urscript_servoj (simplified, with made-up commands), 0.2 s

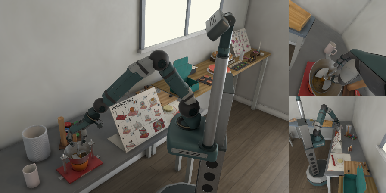R joints -29 27 106 5 3, 581 309 161, 6 7 -100, 89 44 9, 27, tips 15 26 124, 24 68 125, 6 68 125. Torso joints 569. Base. Camera 5 1279 1039, 20 -85 -48, -97 -24 2
servoj([-0.5069, 0.4650, 1.8486, 0.0902, 0.0571])
rq_move(182)
set_thumb([0.015, 0.026, 0.124])
set_index([0.024, 0.068, 0.125])
set_middle([0.006, 0.068, 0.125])
set_torso([0.569])
set_base([0.000, 0.000, 0.0000])

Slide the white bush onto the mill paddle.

servoj([-0.4961, 0.4222, 1.8290, 0.1528, 0.0524])
set_thumb([0.015, 0.025, 0.124])
set_base([0.000, 0.000, -0.0003])
